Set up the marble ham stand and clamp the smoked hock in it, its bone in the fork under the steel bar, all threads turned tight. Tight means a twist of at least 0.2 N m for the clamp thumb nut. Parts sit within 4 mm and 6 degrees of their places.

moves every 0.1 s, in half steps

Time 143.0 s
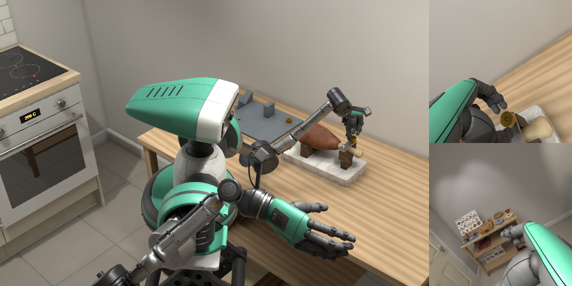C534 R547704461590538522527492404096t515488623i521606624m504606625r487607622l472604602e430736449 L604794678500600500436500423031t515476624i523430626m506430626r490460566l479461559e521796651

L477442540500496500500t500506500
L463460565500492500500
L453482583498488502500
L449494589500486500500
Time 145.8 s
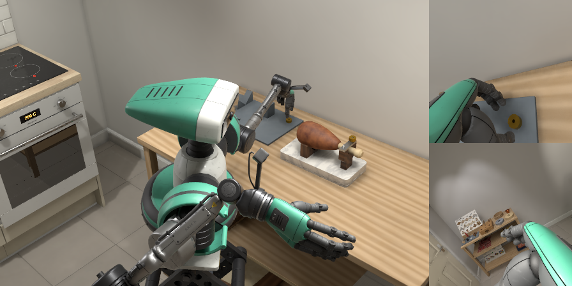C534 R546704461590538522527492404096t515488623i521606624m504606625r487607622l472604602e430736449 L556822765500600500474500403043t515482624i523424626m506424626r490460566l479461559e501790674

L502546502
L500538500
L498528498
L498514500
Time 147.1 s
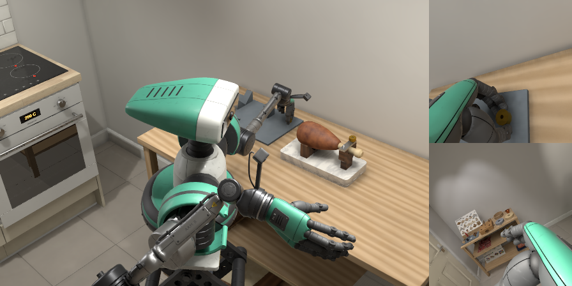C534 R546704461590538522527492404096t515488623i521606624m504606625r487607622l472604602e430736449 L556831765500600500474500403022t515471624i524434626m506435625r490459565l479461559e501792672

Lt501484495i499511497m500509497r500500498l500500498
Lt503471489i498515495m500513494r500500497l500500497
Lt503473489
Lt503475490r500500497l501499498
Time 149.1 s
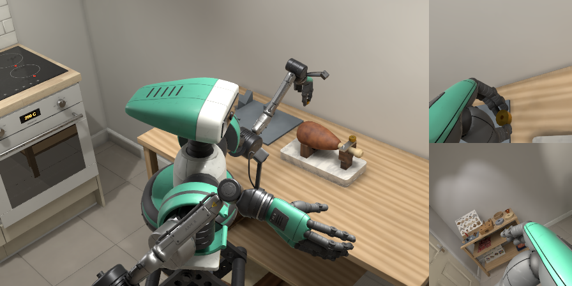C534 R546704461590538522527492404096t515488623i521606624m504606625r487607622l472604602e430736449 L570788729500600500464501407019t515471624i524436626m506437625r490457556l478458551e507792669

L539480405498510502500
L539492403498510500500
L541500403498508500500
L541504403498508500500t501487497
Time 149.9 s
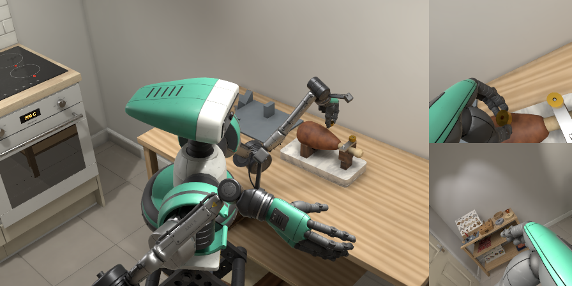C534 R546704461590538522527492404096t515488623i521606624m504606625r487607622l472604602e430736449 L587789687500600500451500413019t515471624i524436626m506437625r490457556l478458551e514799655

L537516413500508500500t501490497i499506498m500504498e514508472
L531514428500508500500
L521510448498506500500
L512506468t501488496m500505498
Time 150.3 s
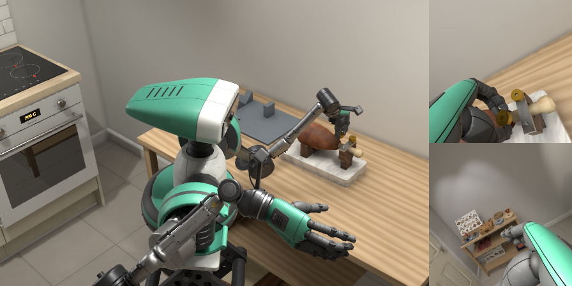C534 R547704460590538522527492404096t515488623i521606624m504606625r487607622l472604602e430736449 L592792673500600500447500415019t515471624i524436625m506437625r490457556l478458551e516800649

L504502486t502485496i499508498m500506498
Lt502484495i499509497m500507497
L500500502t502482495i498510497m500508497
Li498510497
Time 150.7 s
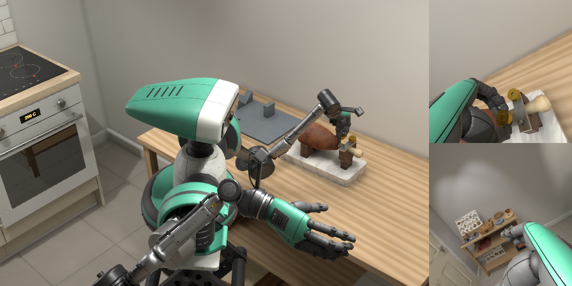C534 R546704461590538522527492404096t515488623i521606624m504606625r487607622l472604602e430736449 L593792672500600500447500415019t515471624i524437625m506437625r490457556l478458551e517800649

L502502494
L508506484t501483495m500507497
L510508478t501485495i499509497
L510508478t501486496m500506498
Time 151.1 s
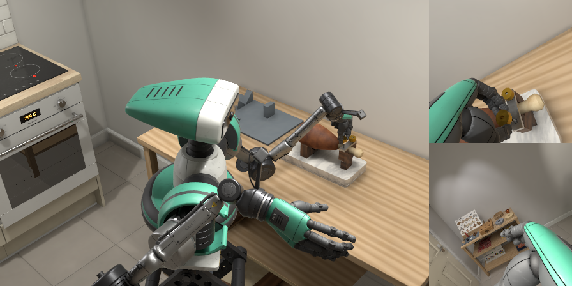C534 R546704461590538522527492404096t515488623i521606624m504606625r487607622l472604602e430736449 L594793668500600500447500415019t515471624i524437625m507437625r490457556l478458551e517801647

L508508484i499508498
L504508496
L500508504
L498508506t501487497
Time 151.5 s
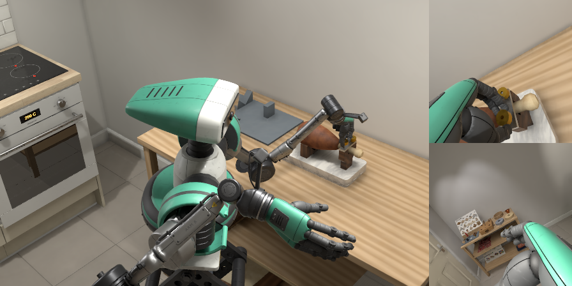C534 R547704461590538522527492404096t515488623i521606624m504606625r487607622l472604602e430736449 L595795668500600500447500415019t515471624i524436626m507437625r490457556l478458551e517802646

L498508504t501488497i498507498m499506498
L500508500m499505498
L500508498t501489497
L500508498i499506498m500504498
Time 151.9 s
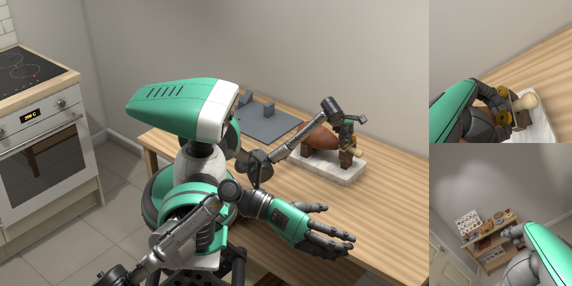C534 R547704461590538522527492404096t515488623i521606624m504606625r487607622l472604602e430736449 L595797668500600500447500415019t515471624i524436626m506437625r490457556l478458551e516802646

L500506500t501490497
Lt501489497
Lt502488497i499507498m500505498
Lt502485496i499509498m500506498
Lt502484495
L500500500500526500500
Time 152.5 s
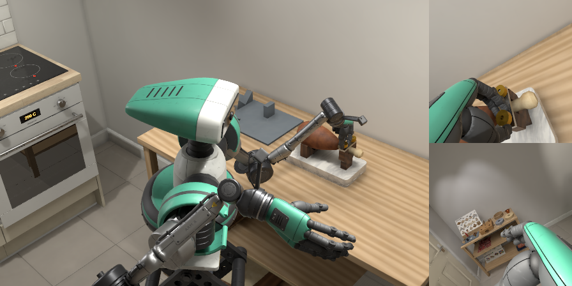C534 R546704461590538522527492404096t515488623i521606624m504606625r487607622l472604602e430736449 L595798668500600500447500415019t515471624i524437626m506437625r490457556l478458551e515803646

L500500500500570500500t501486496
L498500500500598500500
L498498502500608500500t501488496i498508497m500505498
L500498502500610500500t501489497
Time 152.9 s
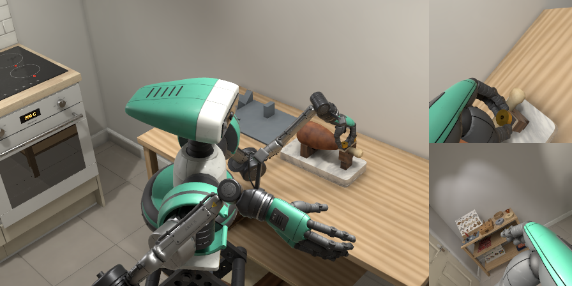C534 R546704461590538522527492404096t515488623i521606624m504606625r487607622l472604602e430736449 L595798668499600500407499464019t516471624i524436626m506437625r490457556l478458551e509804652

L500498500500610500500t500489497i498507497
L500496500498610500500t500486496i499508498
L500496500498612500500t501484495i499509497m500506497
L500496500498612498500t501482494i499510497m500507497e527440550
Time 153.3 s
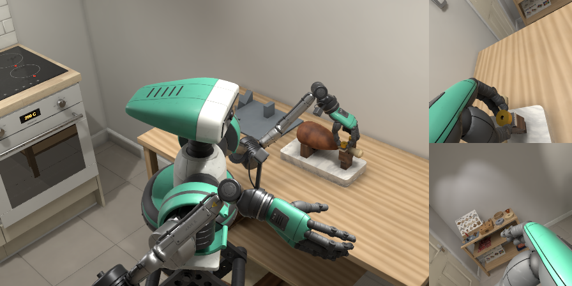C534 R547704461590538522527492404096t515488623i521606624m504606625r487607622l472604602e430736449 L595798668499600500406499535019t516471624i524436625m506437625r490457556l478458551e510796662

L500496498498610498500t501482495e521418566
L500496498500610500500e527400566
L498496500500608500500e543396543
L496496502498584500500t500491498i499505499m500503499e540420519
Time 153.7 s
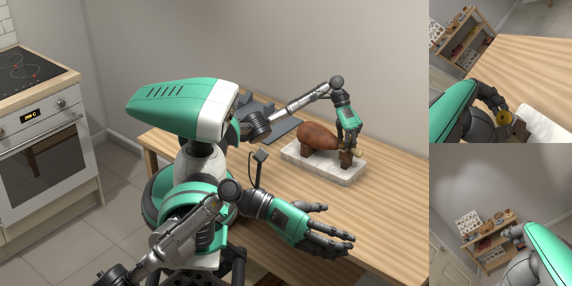C534 R546704461590538522527491404096t515488623i521606624m504606625r487607622l472604602e430736449 L595798668499600501474499596018t516471624i524437625m506437625r490457556l478458551e517777674

L498496502498540498500t500500499i499500500m500501500
L500496500498512498500t500501500i500499500m500499500e504484506
L498496500t500501500i500499500m500498500
L498498502500478500500t500501500i500498500m500498500
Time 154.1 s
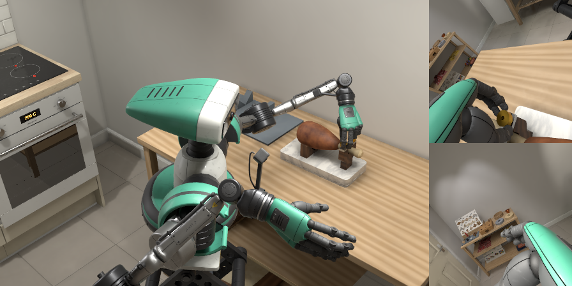C534 R547704461590538522527492404096t515488623i521606624m504606625r487607622l472604602e431736449 L595798668500600500492500600023t516473624i524435626m506436625r490457556l478458551e520771675

L500498500500434500500t500502500i500497500m500497500e436514535
L500496500500404500500t500503500
L498494500500396500500t500502500i500498500m500498500
L498496498500394500500i500498500m500498500r500501502l500500503e414504533
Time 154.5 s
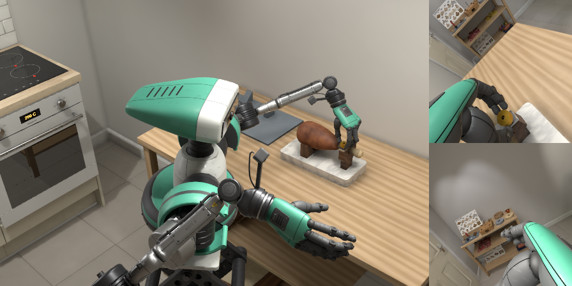C534 R546704461590538522527492404096t515488623i521606624m504606625r487607622l472604602e430736449 L595797668499600501436499577028t516475624i524432626m506433625r490457556l478458551e503773683

L500498496500394498500r500502506l501502505
L502500498500396498500r500501504l500501503
L502498498498396498500t499501500m500499500r500503504l501502504e472500506
L500498498498394498500r500502504l500501504
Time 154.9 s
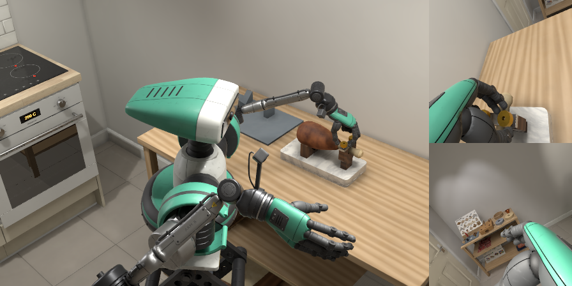C534 R546704460590538522527492404096t515488623i521606624m504606625r487607622l472604602e430736449 L595797668500600500400500508030t516476624i524431626m506431625r490459561l478460556e492773687

L500502500500394500500l501501503e524510490
L500504502500394500500l500500502
L502504500500394500500r500499502
L502502498500418500500
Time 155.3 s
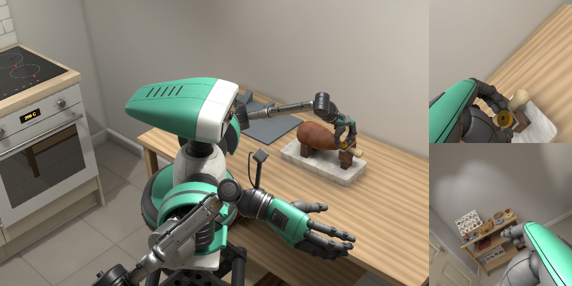C534 R546704461590538522527492404096t515488623i521606624m504606625r487607622l472604602e430736449 L595798668501600500424500435031t515476624i524430626m506431625r490460565l478461559e500776683

L500498498500460502500
hold
L498500500
L500500500500500500500
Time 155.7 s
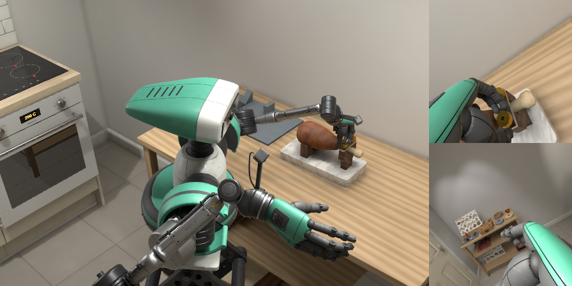C534 R547704460590538522527492404096t515488623i521606624m504606625r487607622l472604602e430736449 L595797668500600500437500422031t515476624i524430626m506431625r490460566l478461559e505778680

hold
hold
L500502498500484502500
L498502498500468500500t500497500i500504500m500502500
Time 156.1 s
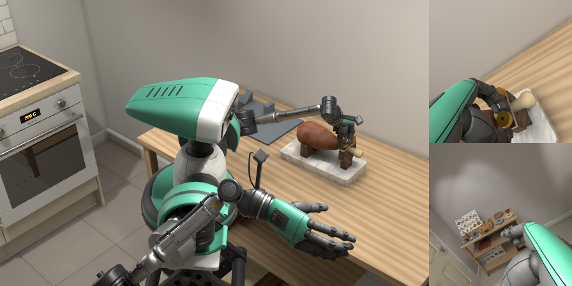C534 R546704461590538522527492404096t515488623i521606624m504606625r487607622l472604602e430736449 L595798668500600500441500419031t515476624i524430626m506431625r490460566l478461559e506779679

L500500500500476500500t500495500i500506500m500505500
L500500500500490500500i500506500
L500500500500496500500t500496500m500505500
L500500500500500500500t501494499i499504499m500502499
